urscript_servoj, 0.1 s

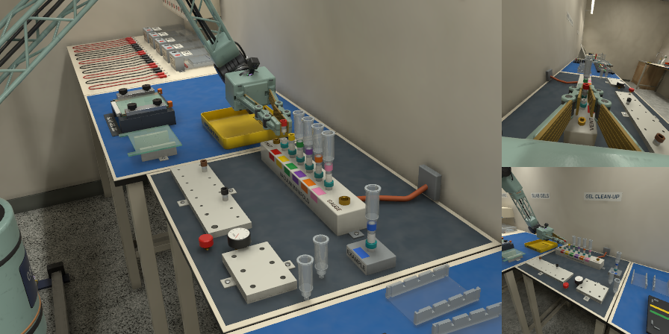R joints -20 51 101 -68 90 -26, 778 -58 111, 1 -99 -17, -100 -1 0, 15. Torso joints 21. Base. Camera 307 -1204 600, 29 85 -44, 93 -35 -7
servoj([-0.3525, 0.8914, 1.7590, -1.1856, 1.5773, -0.4548])
rq_move(233)
set_torso([0.021])
set_base([0.000, 0.000, 0.0000])

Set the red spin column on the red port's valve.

servoj([-0.3532, 0.8937, 1.7604, -1.1848, 1.5768, -0.4509])
rq_move(238)
